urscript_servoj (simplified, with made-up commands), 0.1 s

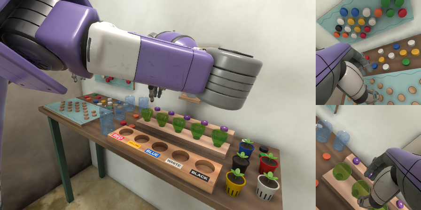R joints 72 74 -46 134 -128 77 -123, 447 -253 979, 0 0 -100, 100 0 0, 43, tips 15 18 124, 24 75 125, 6 76 125, -10 40 66. L joints 72 41 -36 125 36 -108 55, 498 181 999, 0 0 -100, -99 -16 0, 43, tips 15 -18 124, 24 -75 125, 6 -76 125, -10 -41 66. Torso joints 430. Base. Camera -156 -465 1189, 89 29 -36, 32 -95 4
right: servoj([1.2623, 1.2889, -0.8080, 2.3449, -2.2339, 1.3500, -2.1531])
right: rq_move(141)
right: set_thumb([0.015, 0.018, 0.124])
right: set_index([0.024, 0.075, 0.125])
right: set_middle([0.006, 0.076, 0.125])
right: set_ring([-0.010, 0.040, 0.066])
left: servoj([1.2595, 0.7111, -0.6240, 2.1839, 0.6247, -1.8806, 0.9683])
left: rq_move(141)
left: set_thumb([0.015, -0.018, 0.124])
left: set_index([0.024, -0.075, 0.125])
left: set_middle([0.006, -0.076, 0.125])
left: set_ring([-0.010, -0.041, 0.066])
set_torso([0.430])
set_base([0.000, 0.000, 0.0000])

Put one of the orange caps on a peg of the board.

right: servoj([1.1949, 1.4008, -0.8112, 2.3838, -2.2382, 1.2428, -2.1345])
right: rq_move(147)
right: set_index([0.024, 0.073, 0.125])
right: set_middle([0.006, 0.075, 0.125])
left: servoj([1.3084, 0.5590, -0.7553, 2.1124, 0.4933, -1.9238, 1.0633])
left: rq_move(147)
left: set_index([0.024, -0.073, 0.125])
left: set_middle([0.007, -0.074, 0.125])
left: set_ring([-0.010, -0.041, 0.065])
